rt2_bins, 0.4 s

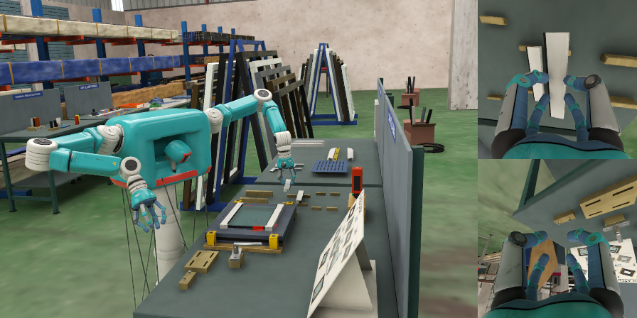R 445 -343 176, 58 -2 -81, 59 70 40, 44, tips 0 -29 123, 28 0 123, 0 29 123, -29 0 123. L 312 493 104, 6 5 -100, -16 -99 -6, 34, tips 0 22 122, 26 0 123, 0 -26 123, -24 0 123. Base. Camera 1685 -1109 712, -71 67 -22, 69 72 -5

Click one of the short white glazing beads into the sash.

0 128 128 128 128 128 128 166 128 128 128 128 128 128 128 128 128 128 128 128 156 56 152 137 131 188 216 128 128 128 128 128 128 128 128 128 128 128 128 128 128 128
